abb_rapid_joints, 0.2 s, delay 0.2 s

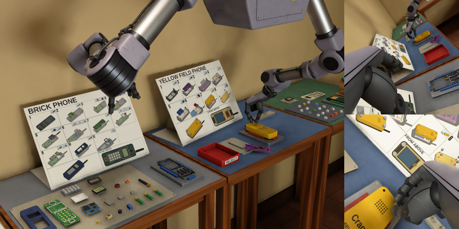R joints -24 22 94 39 -35 -29, 303 -369 57, 0 -1 -100, 95 32 -1, 5, tips 16 35 124, 21 55 125, 5 55 125, -12 42 56, -28 40 51. L joints -18 53 125 90 -68 -58, 319 281 293, 0 -17 -98, -18 97 -17, 96, tips 15 12 123, 26 -105 124, 5 -106 125, -16 -106 122, -40 -102 103. Torso joints 736. Base. Camera -834 987 767, 73 -58 -36, -63 -78 -3
T_ROB_R: MoveAbsJ [-24.3,22.1,94.0,38.7,-35.2,-28.5], vmax, fine, tool0;
T_ROB_R: g_MoveTo 5.2;
T_ROB_R: Set_thumb [16.3,35.1,124.3];
T_ROB_R: Set_index [21.2,55.4,125.0];
T_ROB_R: Set_middle [5.0,55.2,125.2];
T_ROB_R: Set_ring [-11.7,42.4,55.6];
T_ROB_R: Set_little [-27.6,39.5,51.1];
T_ROB_L: MoveAbsJ [-17.7,53.2,124.9,89.6,-68.3,-58.2], vmax, fine, tool0;
T_ROB_L: g_MoveTo 96.0;
T_ROB_L: Set_thumb [15.0,12.0,123.1];
T_ROB_L: Set_index [25.9,-105.5,124.4];
T_ROB_L: Set_middle [5.0,-106.2,125.3];
T_ROB_L: Set_ring [-16.1,-106.3,121.7];
T_ROB_L: Set_little [-39.7,-102.0,103.2];
Set_torso [736.0];
Set_base [0.0,0.0,0.0];

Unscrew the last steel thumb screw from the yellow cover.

T_ROB_R: MoveAbsJ [-12.0,29.3,83.8,68.8,-64.2,-85.3], vmax, fine, tool0;
T_ROB_R: g_MoveTo 0.0;
T_ROB_R: Set_thumb [14.3,46.1,121.3];
T_ROB_R: Set_index [21.2,51.4,124.0];
T_ROB_R: Set_middle [5.0,50.7,123.3];
T_ROB_R: Set_ring [-11.7,43.4,55.6];
T_ROB_R: Set_little [-27.6,40.5,51.1];
T_ROB_L: MoveAbsJ [-17.6,53.2,124.8,89.6,-68.3,-58.2], vmax, fine, tool0;
Set_base [0.1,0.0,0.0];
